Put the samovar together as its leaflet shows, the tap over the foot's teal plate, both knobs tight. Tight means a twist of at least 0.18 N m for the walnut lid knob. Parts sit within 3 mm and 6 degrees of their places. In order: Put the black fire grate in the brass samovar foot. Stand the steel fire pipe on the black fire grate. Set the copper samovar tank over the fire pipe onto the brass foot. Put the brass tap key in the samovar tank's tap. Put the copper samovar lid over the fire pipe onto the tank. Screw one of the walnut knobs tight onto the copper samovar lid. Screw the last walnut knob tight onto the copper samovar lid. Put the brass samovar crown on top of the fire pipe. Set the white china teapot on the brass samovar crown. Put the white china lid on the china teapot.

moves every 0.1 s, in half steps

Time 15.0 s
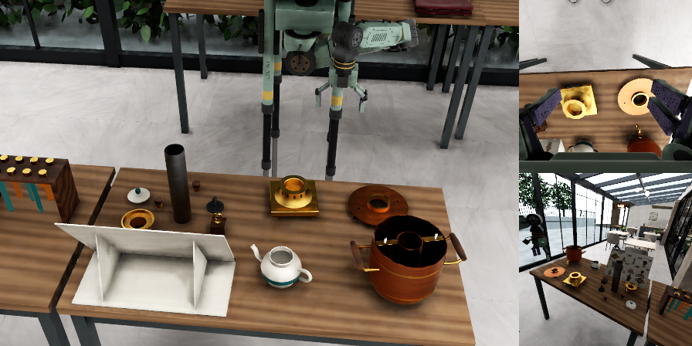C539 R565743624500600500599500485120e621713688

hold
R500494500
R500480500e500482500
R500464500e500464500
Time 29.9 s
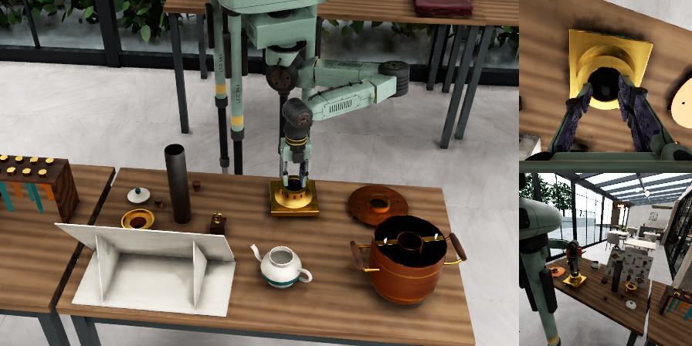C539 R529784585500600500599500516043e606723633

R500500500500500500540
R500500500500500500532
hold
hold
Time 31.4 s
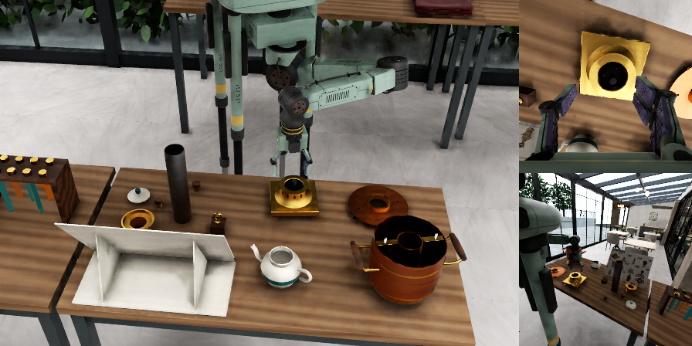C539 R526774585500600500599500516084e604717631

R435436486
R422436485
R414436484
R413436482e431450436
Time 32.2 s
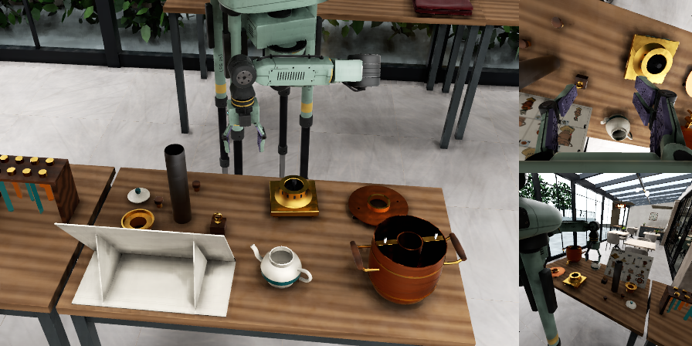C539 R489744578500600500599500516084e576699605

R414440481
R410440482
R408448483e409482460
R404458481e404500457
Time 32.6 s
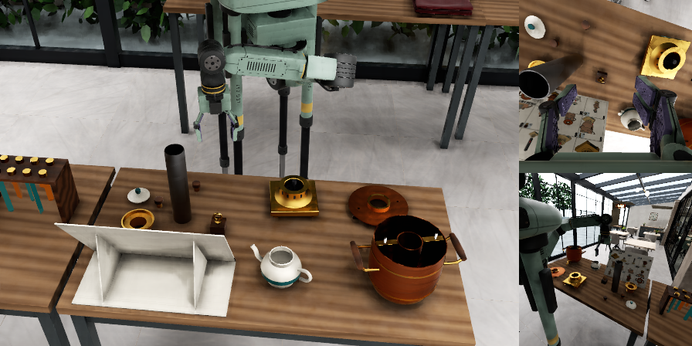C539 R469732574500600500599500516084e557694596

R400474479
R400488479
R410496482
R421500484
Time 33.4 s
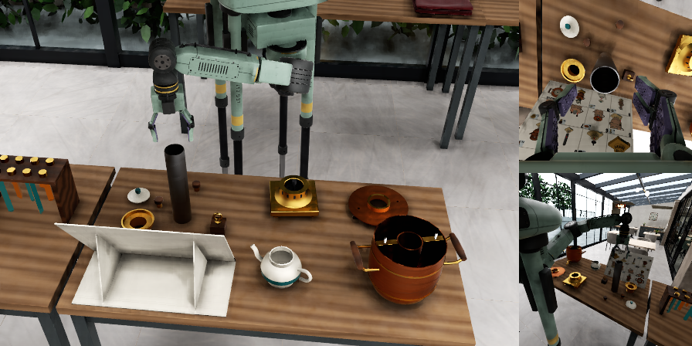C539 R442729569500600500599500516084e526694589

hold
hold
R502508499
R500520500
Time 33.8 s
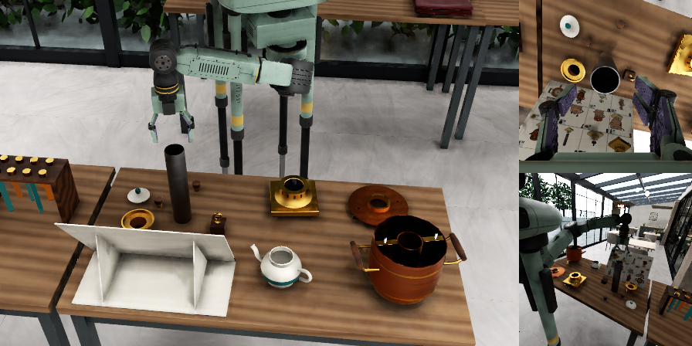C539 R442730569500600500599500516084e526694589

R500534500
R500546500
R500556500
R500558500e511522492
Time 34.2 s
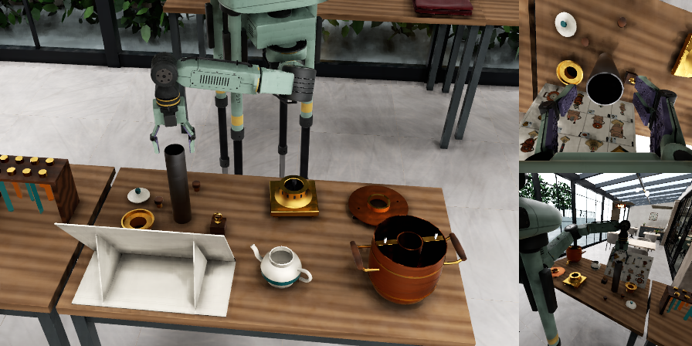C539 R442741569500600500599500516084e528699587

R500548500e508516494
R501538502e505514494
R500522500e505510496
R502512499
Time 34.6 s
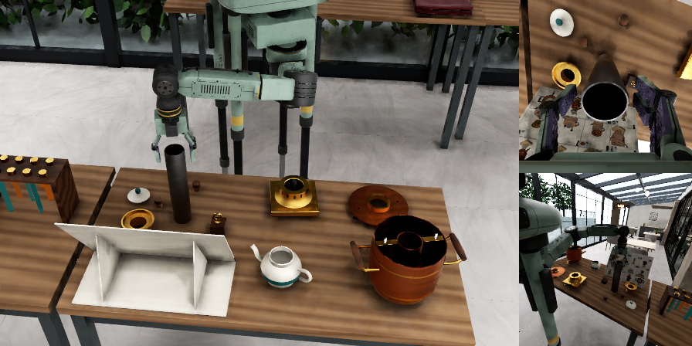C539 R442748569500600500599500516084e529702586

R502506499
R500502500
hold
hold
R500500500500500500462
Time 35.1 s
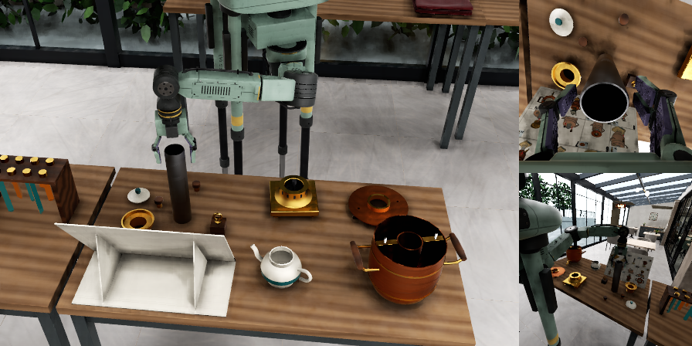C539 R442748569500600500599500516084e530702586

hold
hold
hold
hold
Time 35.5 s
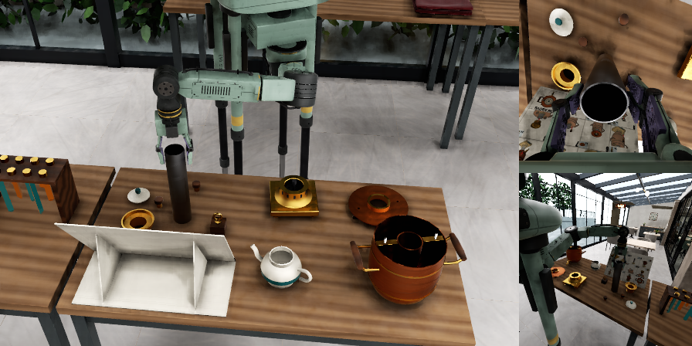C539 R442748569500600500599500516060e530702585

hold
hold
hold
hold
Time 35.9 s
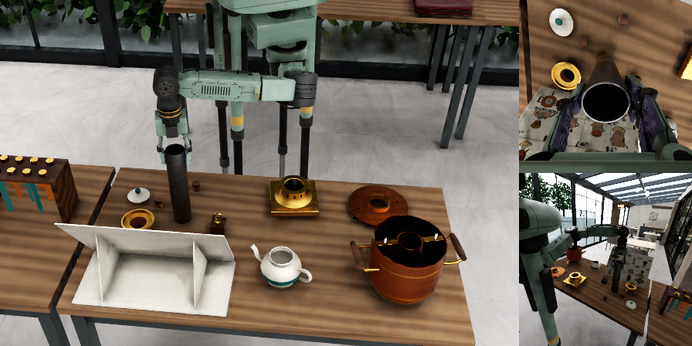C539 R442748569500600500599500516056e530702585

hold
R500496500
R500490500
R500480500
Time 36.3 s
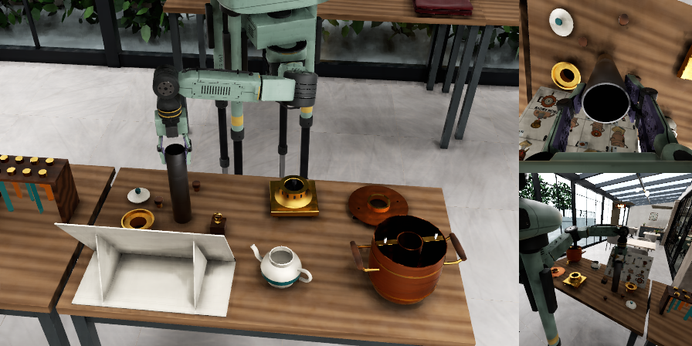C539 R442748569500600500599500516056e530702586

R500468500
R500460500
R498458501
R500464500
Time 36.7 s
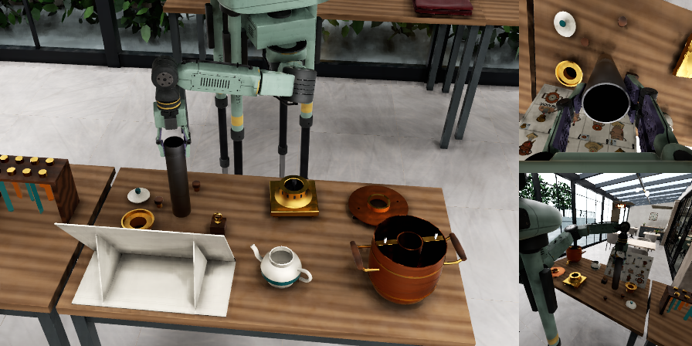C539 R442740569500600500599500516056e528699587

R500476500
R500486500
hold
hold
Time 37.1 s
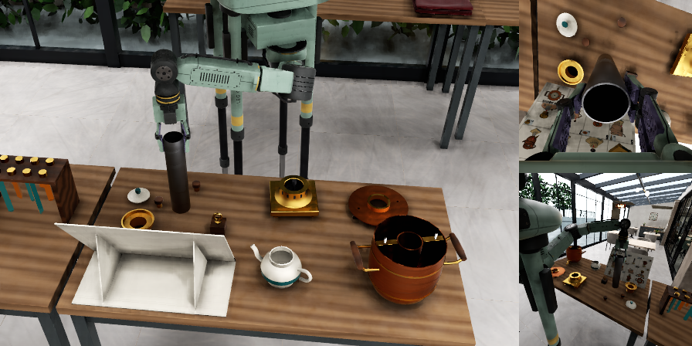C539 R442737569500600500599500516056e528698587

R500498500
hold
R507496502e507492502
R518492504e518490504
R536486508e536490508
R555480511e551490512
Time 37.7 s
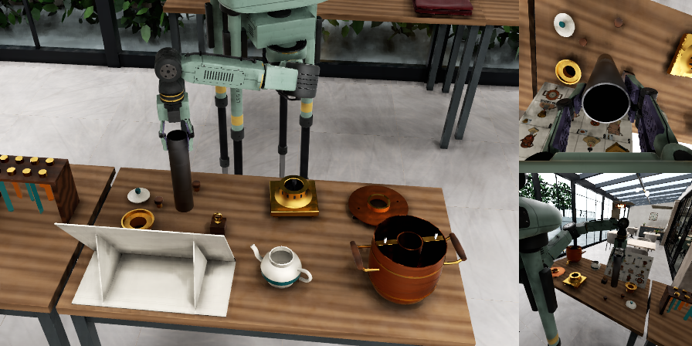C539 R444736569500600500599500516056e532696588

R575472514e569490516
R590468518e581490522
R600466521e587492528
R600466521e584494533
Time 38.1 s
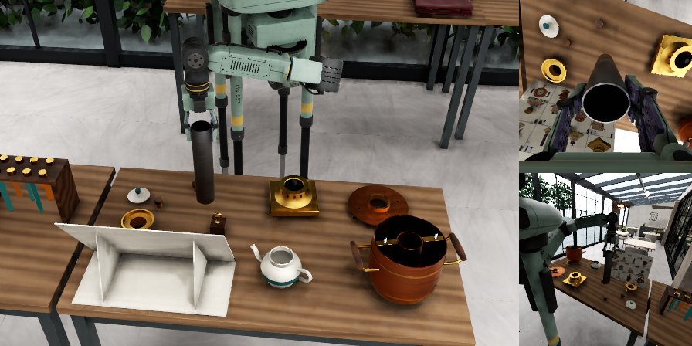C539 R464730573499600499599501516056e549695593

R601466520e583498536
R603466522e581500540
R601466520e578504542
R601466520e575508544
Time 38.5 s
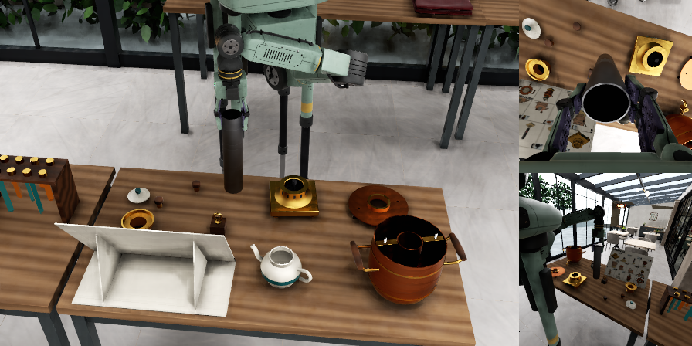C539 R485723577499600499599501516056e567695601

R601470520e571512547
R604474520e572510554
R604482520e573498573
R605490522e573496583
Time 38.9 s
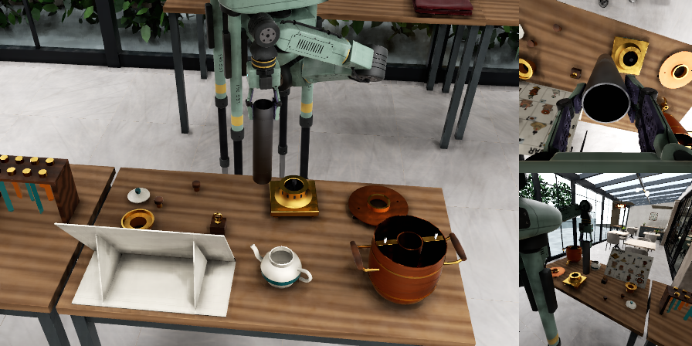C539 R508718581499600499599501516056e583696613

R597500521e564496584
R587508518e554506574
R569516514e544512560
R547524510e531504552
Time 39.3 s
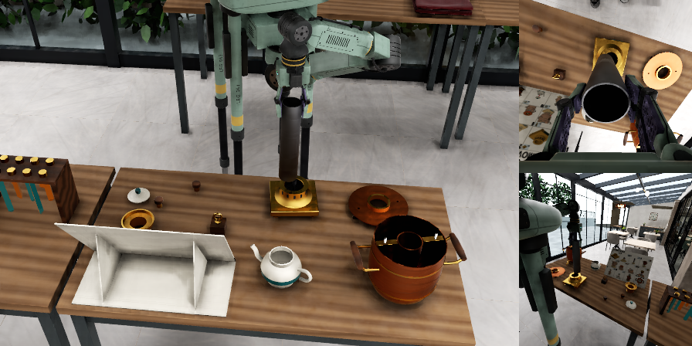C539 R526720585500600500599501516056e595698629

R526528505e518496539
R510526503e511502519
R502522499
R500514500
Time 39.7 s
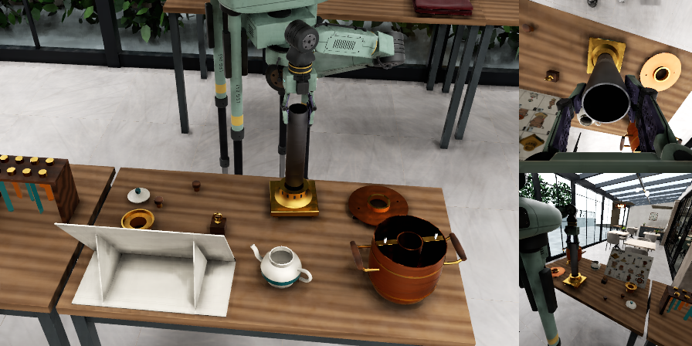C539 R529726586500600500599500516056e598699634

R500506500
hold
hold
hold
R500500500
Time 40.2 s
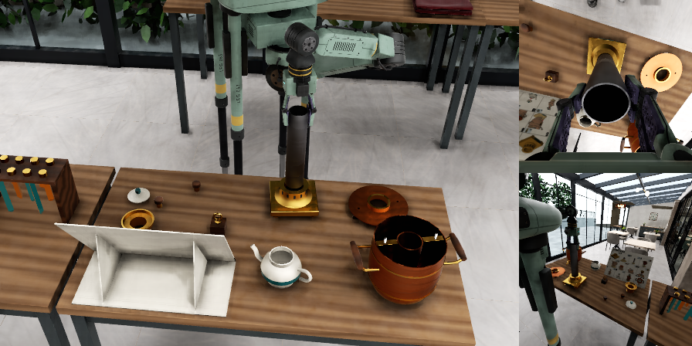C539 R529727586500600500599500516056e598699634

R497502500
R497506500499500498500
R497508500
R498510501
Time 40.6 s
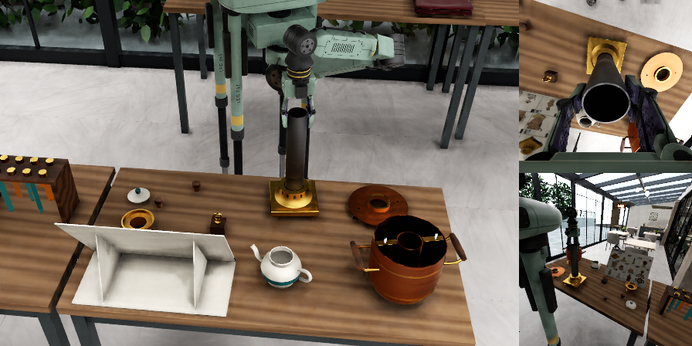C539 R529729586501600499599499516056e598699634

R500512500
R500512500
R500512500
R500512500
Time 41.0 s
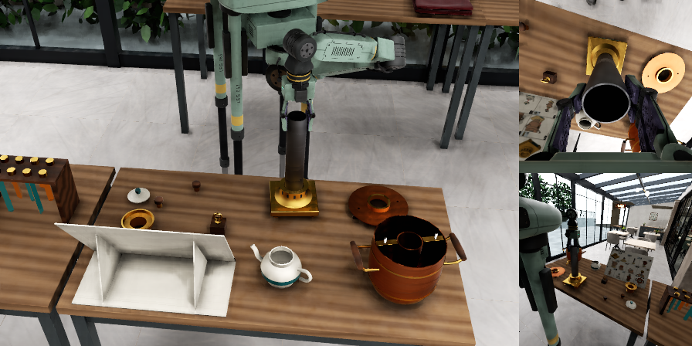C539 R529732586501600499599500516056e599701633

R500512500
R500508500
R500504500
hold
hold
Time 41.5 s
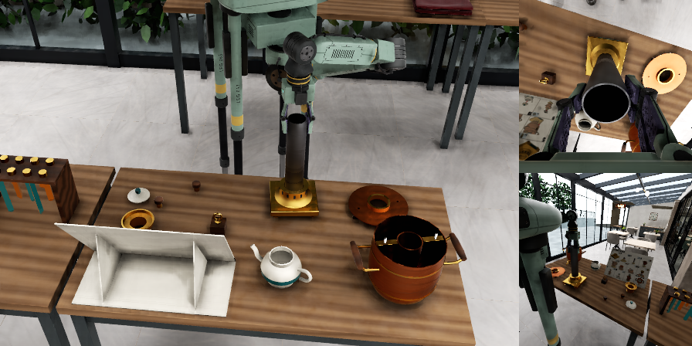C539 R529733586501600499599500516056e600702633

R500502500500500500530
hold
hold
hold
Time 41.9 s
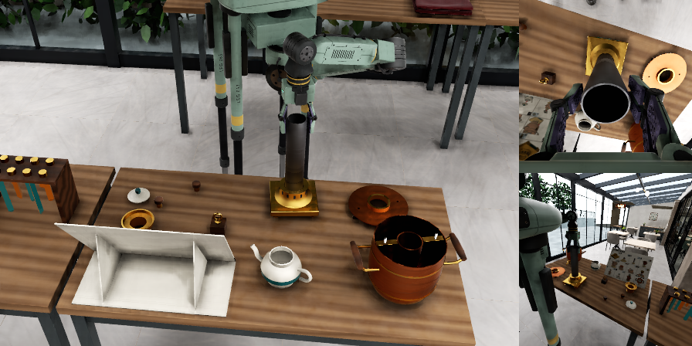C539 R529734586501600499599500516071e600702633

hold
hold
hold
hold
R500494500
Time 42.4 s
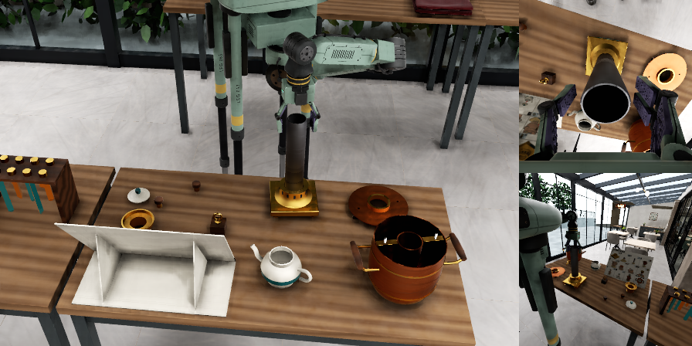C539 R529734586501600499599500516086e600702633

R500488500
R500476500
R500460500
R505452496501504502500
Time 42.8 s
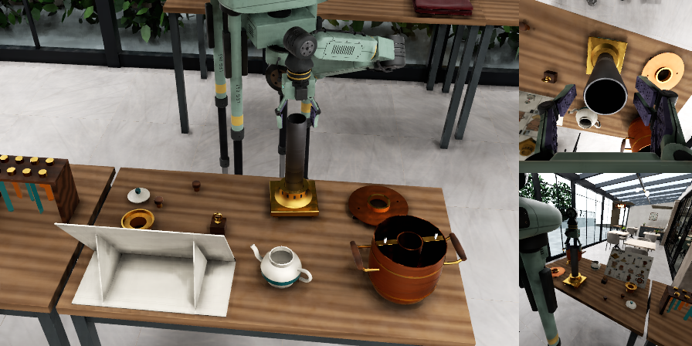C539 R529730586501600499599500516086e599700633

R512454486503508500500e489484495
R525466469504518499500e489492488
R536482454504528499500e491492492
R548500440504536499500e493496490
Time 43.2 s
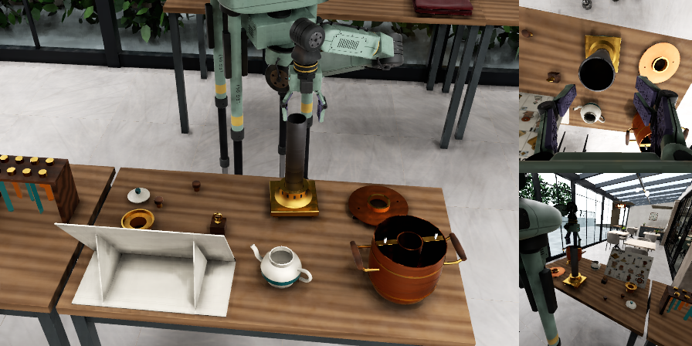C539 R534721580500600502600500503086e596698631

R560512429506544498500e492494489
R565520423506548498500e489502478
R567522419506548498500e485496476
R567522419505550496500e482502466
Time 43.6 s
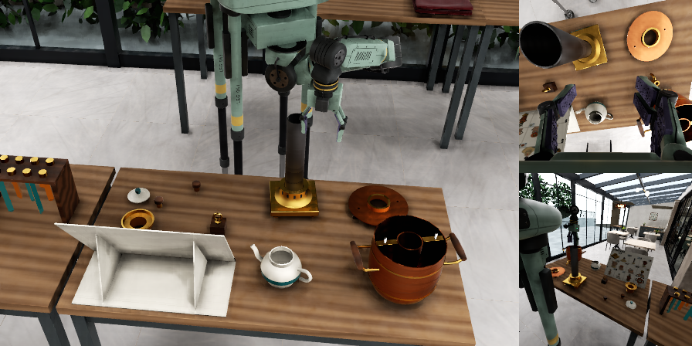C539 R545724566501600507597500474086e594698627

R569522418506550495500e479508458
R567524419505550494500e476508458
R566524417502550493500e472504458
R565522420502550493500e468504456
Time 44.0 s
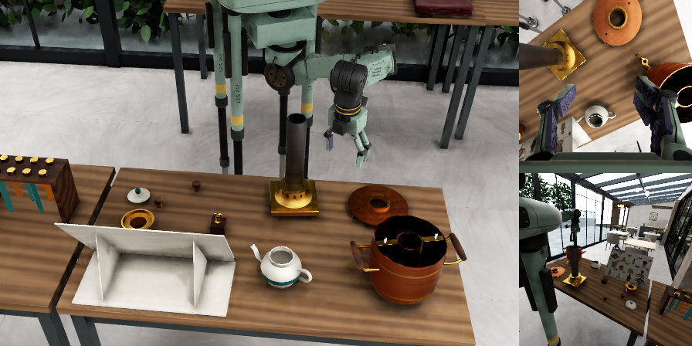C539 R561729546508599511577501437086e589699618

R565520420504550492500e464508454
R567522419505548489500e459512448
R567524416505550484500e452512448
R566526417505550476500e448508449
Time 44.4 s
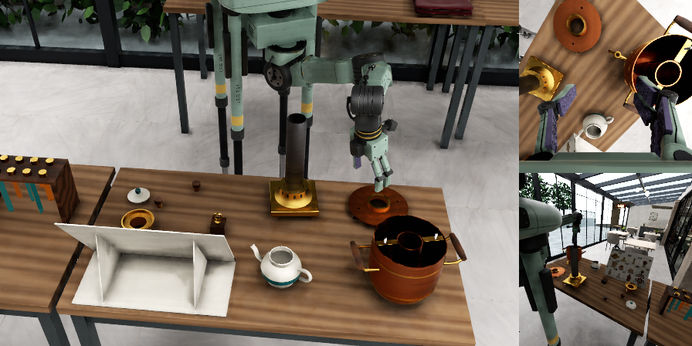C539 R573733531516598511554501416086e579701607

R567526419505550466500e447510452
R568528420505548459500e451514457
R567530419506548454500e456518463
R560526423507546455500
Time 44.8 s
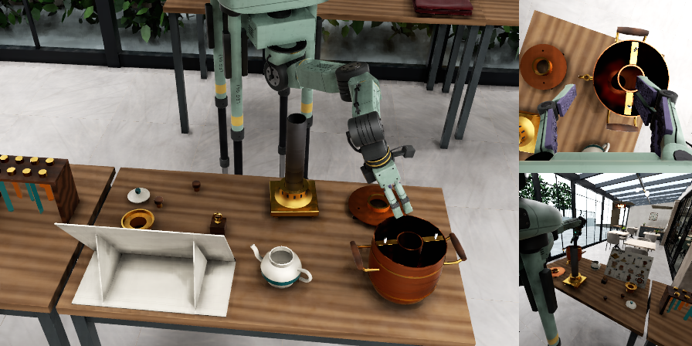C539 R589739512545589505517497401086e568705597

R554522431505542459500
R544518445502534466500
R532512462502524476500
R517508475499514486500
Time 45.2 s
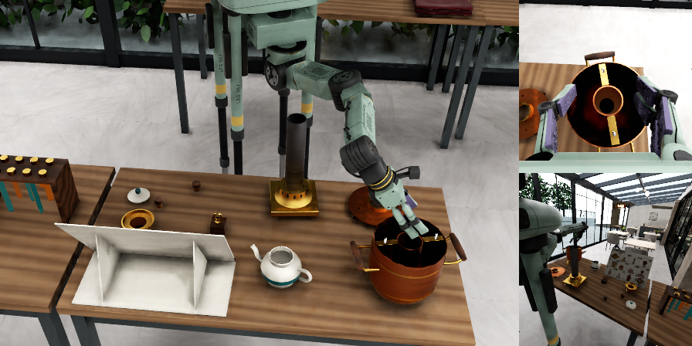C539 R599743501565576496493501400086e564709593

hold
hold
hold
R499500498
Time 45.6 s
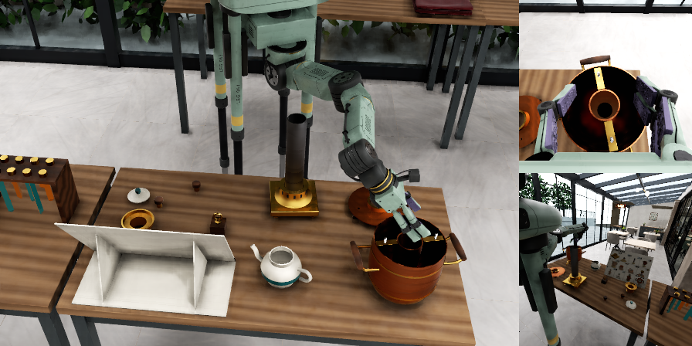C539 R599744499567574493490500400086e564709593

R497504500
R496510501
R496522501
R496534501
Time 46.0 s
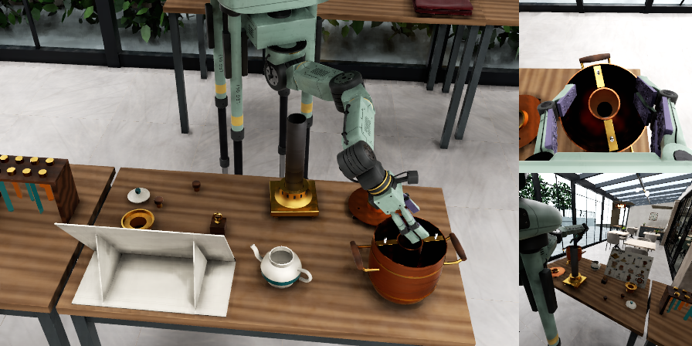C539 R599746499567574493490500400086e565710593

R494546502
R497554502
R498554501
R498550501
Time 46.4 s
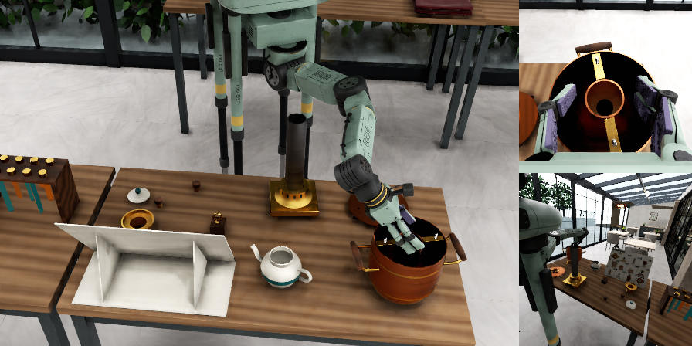C539 R598756500567574493490500400086e568714594

R500544500
R500534500
R500522500
R500512500
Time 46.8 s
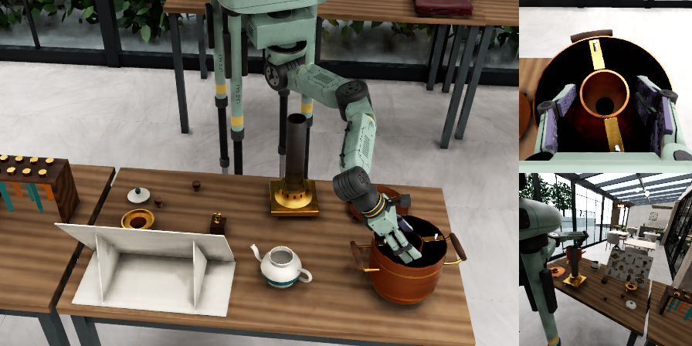C539 R598764500567574493490500400086e570718593

R500508500
hold
hold
hold
R500500500500500500470
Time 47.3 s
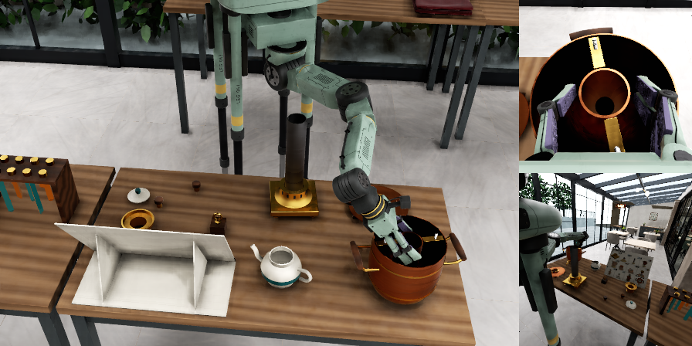C539 R598765500567574493490500400086e570719593

hold
hold
hold
hold
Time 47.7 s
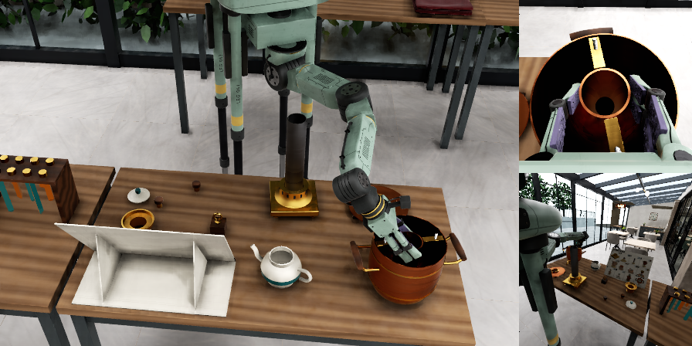C539 R598765500567574493490500400066e570719593

hold
hold
hold
R500496500
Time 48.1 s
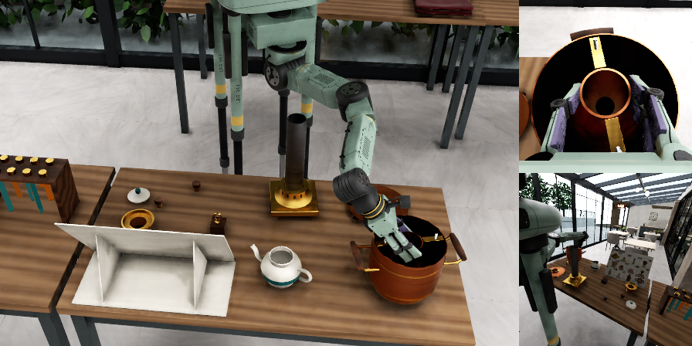C539 R598765500567574493490500400066e570719593

R500490500
R500480497
R499464498
R498450501
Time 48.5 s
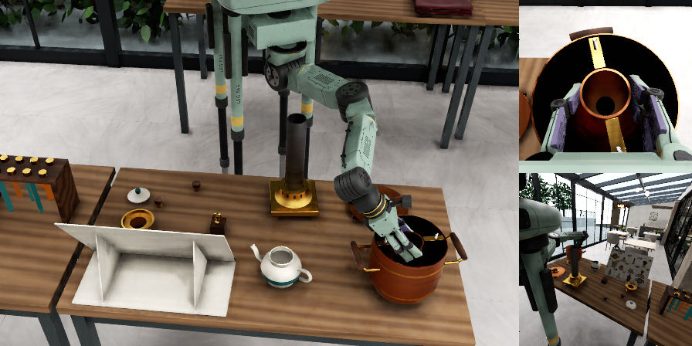C539 R598763499566575493490500400066e569718593

R497440502
R497450502
R498466501e493482500
R498480501e496488501
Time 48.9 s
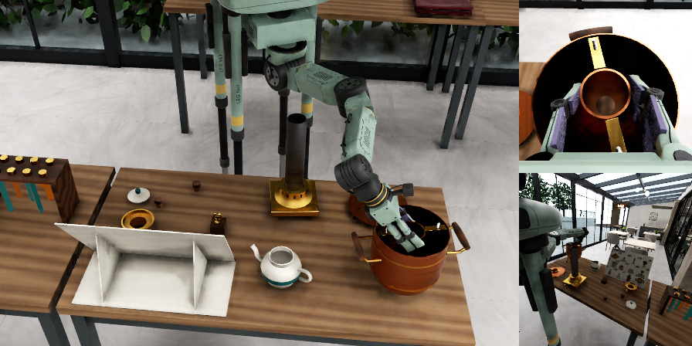C539 R598755500566575493490500400065e568714594

Re496494498
R497490502
hold
hold
hold
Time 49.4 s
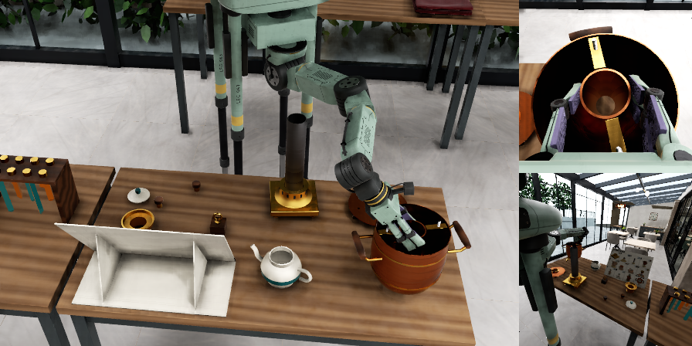C539 R598754500566575493490500400065e568714594

hold
R498490504
hold
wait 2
R500480507502502499500
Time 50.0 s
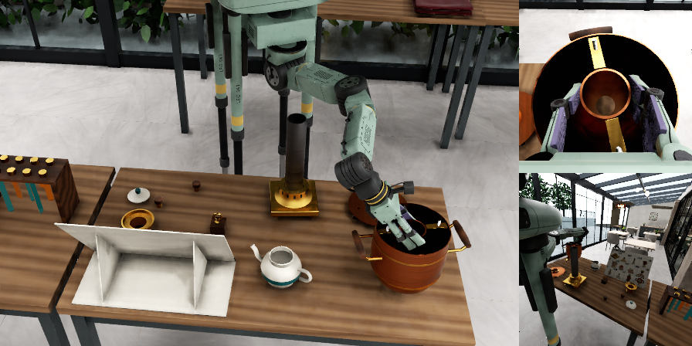C539 R598753500566575493490500400065e568713594

R505468514
R513446525
R516432533500502500500e524458532
R522416541e526450543
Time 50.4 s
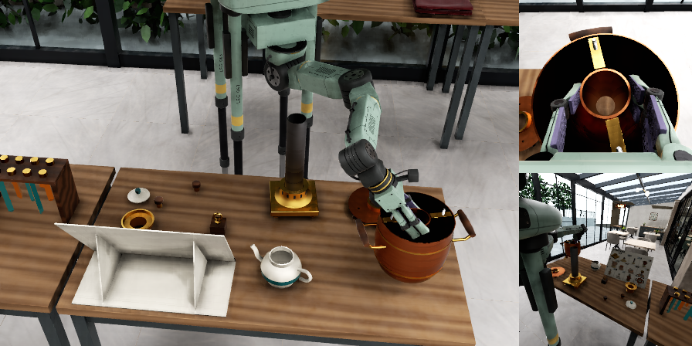C539 R600747503566575493489500401065e572708598

R525404548500502500500e527448547
R528400552500502500500e524448549
R528402549500504500500e519448546
R527402547e513454545
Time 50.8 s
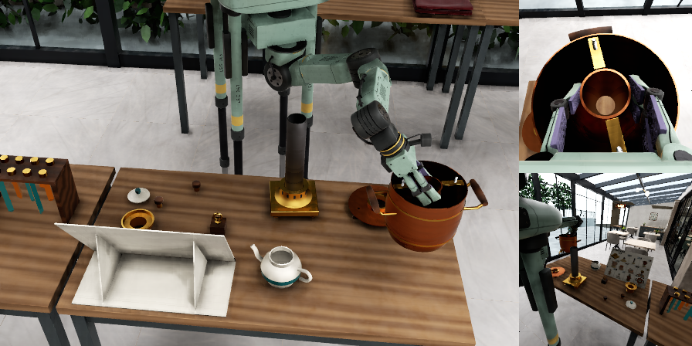C539 R606728513565575491486500401065e578697608

R525402548499502498500e516468538
R527402550499502498500
R528402549500502500500
R529400550500502500500e503474528
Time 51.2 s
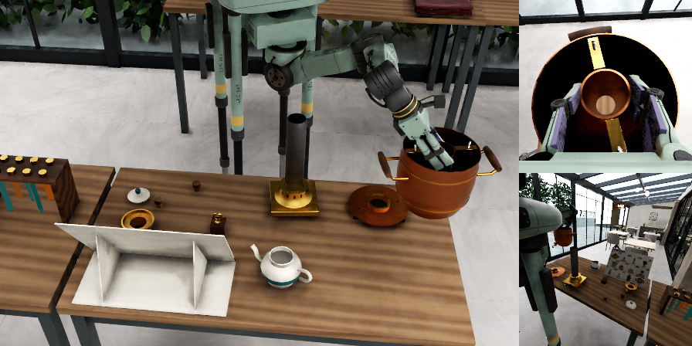C539 R612709523565575489484500401065e581690616

R527400550499504498500
R528402549
R525404548499502498500e493474518
R523412545500502500500e492486509
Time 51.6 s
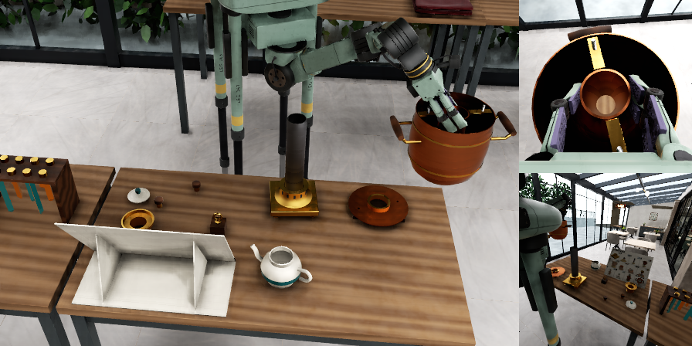C539 R620687535564576487481500402065e581685621

R520426537499502498500e494492502
R515444527e493496498
R507464517499500498500e493496498
R503480508e490498497
